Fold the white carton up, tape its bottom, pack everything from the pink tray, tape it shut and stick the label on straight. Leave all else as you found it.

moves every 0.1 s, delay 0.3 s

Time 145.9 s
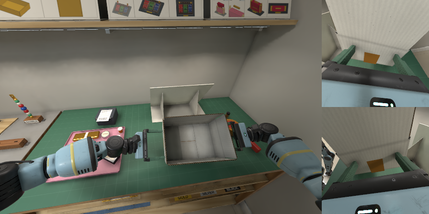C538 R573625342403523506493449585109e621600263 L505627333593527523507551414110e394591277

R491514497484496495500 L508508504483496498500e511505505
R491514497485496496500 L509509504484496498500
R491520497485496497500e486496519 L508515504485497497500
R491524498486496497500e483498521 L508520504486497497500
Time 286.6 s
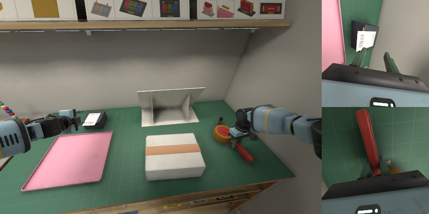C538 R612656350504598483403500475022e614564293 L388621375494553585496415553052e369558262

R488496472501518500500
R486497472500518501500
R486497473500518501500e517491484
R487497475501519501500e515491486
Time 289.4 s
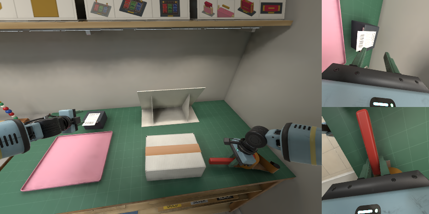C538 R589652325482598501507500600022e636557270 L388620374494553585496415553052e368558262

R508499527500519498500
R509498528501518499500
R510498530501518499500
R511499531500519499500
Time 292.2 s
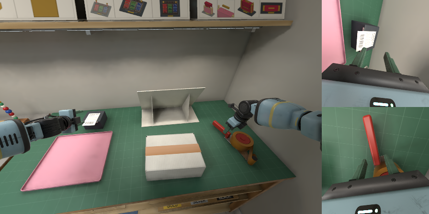C538 R606643370492598516589499546048e617559291 L388620374494553585496415553052e368558262

R488497494502482498500
R489495495502481498494
R488495495502481498500
R488495495503482498495
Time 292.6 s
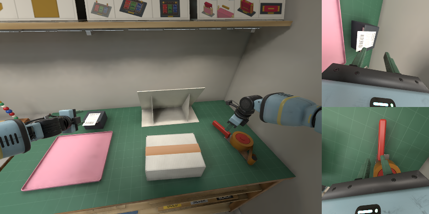C538 R602637368492598517574494567030e621554288 L388621375494553585496415553052e369558262

R488496495503482497500
R488496495502482497496
R488496495502481498500e501495499
R488495495503481498500
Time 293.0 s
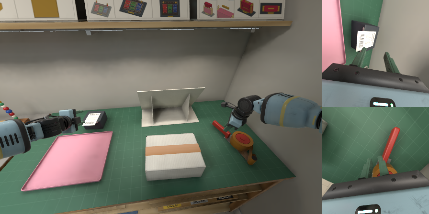C538 R596635366491598518551489585019e623553287 L388621375494553585496415553052e369558262

R488495494503482497500
R488496494502482497500
R488496495502482497500
R488496495503482497500
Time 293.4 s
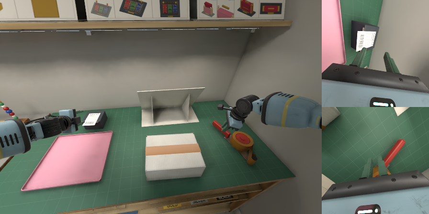C538 R592633364489598519528484595015e624551286 L388621375494553585496415553052e369558262

R489496495503482497500
R489496494503482497500
R488495494503482497500e500494500
R488495495503482497500
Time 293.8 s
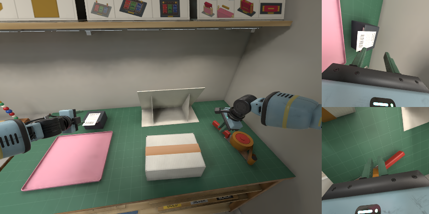C538 R586631361489597521496479598015e625551285 L388621375494553585496415553052e369558262

R488495495503482497500
R488497494503482497500
R488496495503482497500
R488495495503482496500
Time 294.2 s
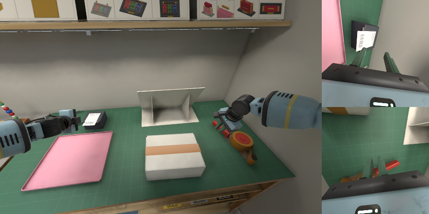C538 R581629359488597522468475591015e625549285 L388621375494553585496415553052e369558263

R488495495503482496500
R488495495503482496500
R488496495503482497500e499495501
R488496495503482497500
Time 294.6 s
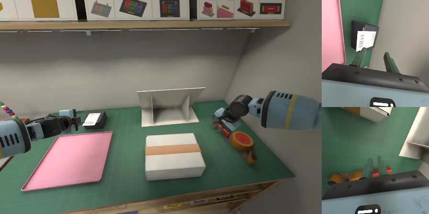C538 R575627356487596523443473578015e625549284 L388621375494553585496415553052e369558263

R488496494503482496500
R488495495504482496500
R488495495504482496500
R489496494503482496500
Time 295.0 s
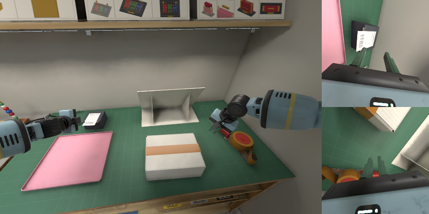C538 R570625354485596524422474557015e625547285 L388621375494553585496415553052e369558262

R489496495503482496500
R488496495504482496500e498495502
R488495495504482496500e497494502
R488496494503482496500e497496502
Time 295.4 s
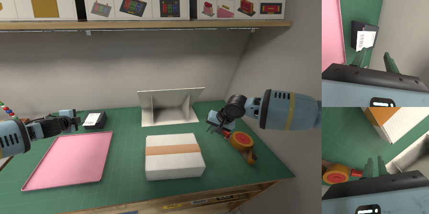C538 R565623351485596525408477532015e624546285 L388620375494553585496415553052e369558262

R488495495504482496500e497496502
R488497494504482496500
R488495495504482496500
R488496495504482496500
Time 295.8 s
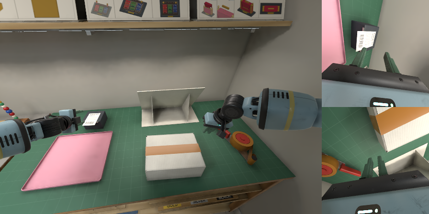C538 R560621350484595526402481507015e623544286 L388620375494553585496415553052e369558262

R488496494504483496500
R488496495503483496500
R489495495503483495500
R490496495504484496500e496494503
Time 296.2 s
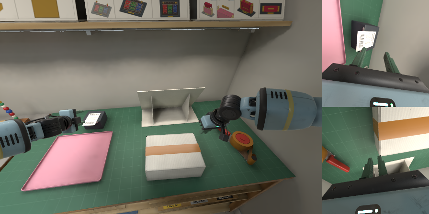C538 R554620347482594528404489475015e622543287 L388621375494553585496415553052e369558263

R492497497503488497500
R495498498501493498500
R498498499501497499500
R500500500500499500500
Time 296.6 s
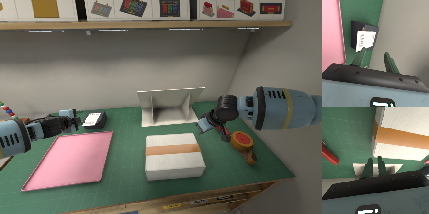C538 R549618345482594528413498451015e620542288 L388621375494553585496415553052e369558262

hold
R500500500
L500501500
L500506500
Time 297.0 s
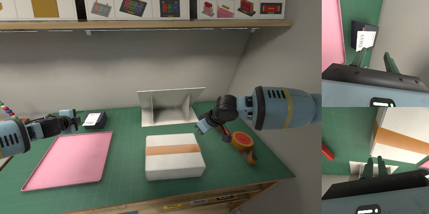C538 R548617344482594529417500445015e620541289 L388620375494553585496415553052e369558262

L500513500501500500500
L500525500502500500500
L500533502502500500500
L500532505502500500500
